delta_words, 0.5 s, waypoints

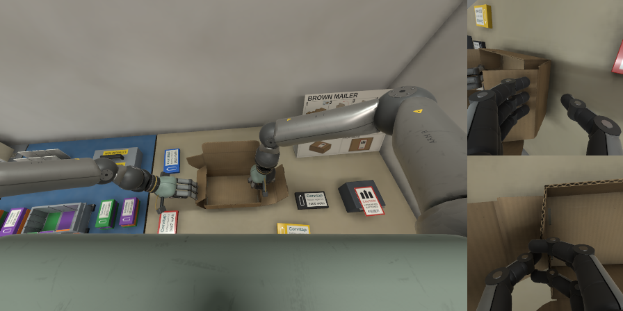R 113 751 298, 3 100 0, -100 3 -6, 15, tips 0 -14 145, 23 -11 129, 0 18 147, -23 -14 129. L -174 731 245, 64 77 3, -77 64 -4, 45, tips 0 32 145, 23 -30 146, 0 -30 146, -23 -30 146. Base. Head 0 60. Camera 814, 0 87 50, 100 0 0

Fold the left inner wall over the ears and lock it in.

R right 1 down 11 near 5 tipnear 1 open 1t500500500i500508507m500501500r500509507 L right 65 up 1 away 3 tipnear 1 tipleft 5 open 1t500500500i500499500m500500500r500500500 B500500500
